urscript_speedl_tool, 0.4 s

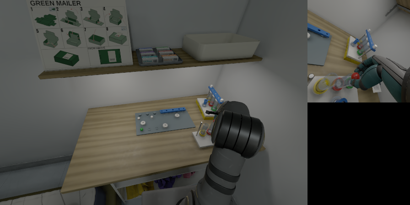R 383 557 492, 0 100 0, 49 0 87, 18, tips 12 24 104, 18 54 105, 3 54 106. Base. Camera 710, 0 64 77, 100 0 0

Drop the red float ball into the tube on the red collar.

speedl(in_tool([0.002, -0.002, 0.021, 0.00, 0.00, 0.00]), a=5)
rq_move(245)
set_thumb([0.000, 0.000, 0.000])
set_index([0.000, 0.000, 0.000])
set_middle([0.000, 0.000, 0.000])
set_base([0.000, 0.000, 0.000])
